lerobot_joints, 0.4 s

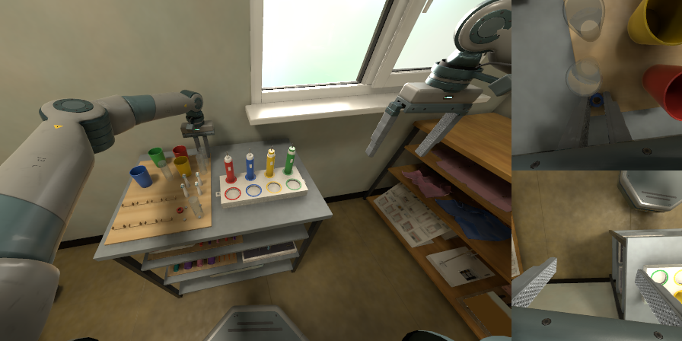R joints 110 65 -85 112 -73 108 -129, 497 -388 1039, 0 0 -100, 0 100 0, 128. L joints 94 23 -109 57 -77 77 -138, 779 232 804, 0 0 -100, -18 98 0, 21. Torso joints 595. Base. Camera 138 -2 1323, 71 -1 -70, -2 -100 0
{"right_j1.pos": 110.3, "right_j2.pos": 64.7, "right_j3.pos": -84.9, "right_j4.pos": 112.4, "right_j5.pos": -72.6, "right_j6.pos": 108.0, "right_j7.pos": -129.1, "right_grip.pos": 100, "left_j1.pos": 94.4, "left_j2.pos": 23.0, "left_j3.pos": -109.4, "left_j4.pos": 56.8, "left_j5.pos": -77.0, "left_j6.pos": 77.4, "left_j7.pos": -138.1, "left_grip.pos": 16, "t1.pos": 595.0, "forward.pos": 0.0, "left.pos": 0.0, "turn_left.pos": 0.0}

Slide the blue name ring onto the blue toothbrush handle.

{"right_j1.pos": 110.3, "right_j2.pos": 64.7, "right_j3.pos": -84.9, "right_j4.pos": 112.4, "right_j5.pos": -72.6, "right_j6.pos": 108.0, "right_j7.pos": -129.1, "right_grip.pos": 100, "left_j1.pos": 95.8, "left_j2.pos": 23.2, "left_j3.pos": -109.0, "left_j4.pos": 57.4, "left_j5.pos": -76.6, "left_j6.pos": 79.0, "left_j7.pos": -137.8, "left_grip.pos": 8, "t1.pos": 595.0, "forward.pos": -0.1, "left.pos": 0.0, "turn_left.pos": 0.0}
